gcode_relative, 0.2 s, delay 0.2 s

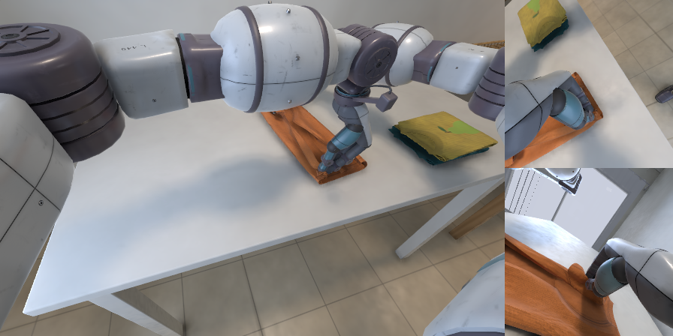R 778 -451 851, 7 47 -88, 14 87 47, 0, tips 17 52 151, 26 68 154, 6 68 154. L 484 -391 837, 8 49 -87, 15 85 50, 0, tips 20 -50 152, 25 -68 154, 6 -64 153. Base. Head -30 46. Camera 250 -41 1221, 60 -35 -72, -50 -86 0

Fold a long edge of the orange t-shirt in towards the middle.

T1 G91 G1 X-0.2 Y-2.7 Z0.2 A-2.6 B0.5 C0.0 S4.3
T1 M100 (thumb) -1.7 -13.2 3.1
T1 M100 (index) 0.7 10.0 2.3
T1 M100 (middle) -0.3 4.4 1.2
T2 G91 G1 X0.4 Y-2.8 Z0.2 A-3.2 B0.3 C0.5 S4.1
T2 M100 (thumb) -0.7 13.1 3.2
T2 M100 (index) 0.4 -9.9 2.6
T2 M100 (middle) -1.1 -3.6 2.1
